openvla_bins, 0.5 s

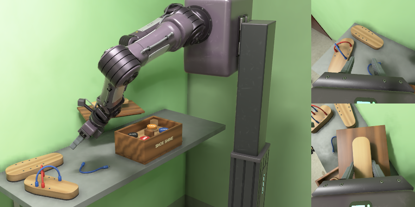R -206 2 1696, -35 93 15, -40 -29 87, 49. L -297 147 1430, -65 66 38, 24 -30 92, 53. Base. Camera 729, 0 -95 -31

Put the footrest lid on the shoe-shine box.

150 120 121 128 199 149 87 128 128 128 128 128 128 124 128 128 128
